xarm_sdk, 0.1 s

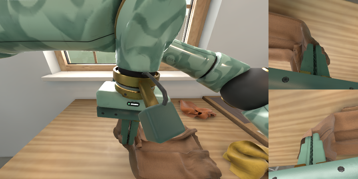R 561 21 975, -1 11 -99, 1 -99 -11, 2. L 413 14 978, 0 11 -99, 1 99 11, 3. Base. Head 0 26. Camera 279 1 1161, 90 0 -44, 0 -100 0
right.set_servo_cartesian([560.9, 21.0, 975.2, -173.5, 0.2, 0.7])
right.set_gripper_position(17)
left.set_servo_cartesian([413.1, 13.9, 977.6, 173.5, -0.2, 179.4])
left.set_gripper_position(23)
base.move(0.0, 0.0, 0.0)
head.move(-0.1, 25.8)

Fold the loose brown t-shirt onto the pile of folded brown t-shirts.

right.set_servo_cartesian([561.0, 20.4, 975.3, -173.4, 0.2, 0.6])
right.set_gripper_position(0)
left.set_servo_cartesian([413.0, 13.3, 977.6, 173.3, -0.2, 179.4])
left.set_gripper_position(0)
base.move(0.0, -19.1, 0.0)
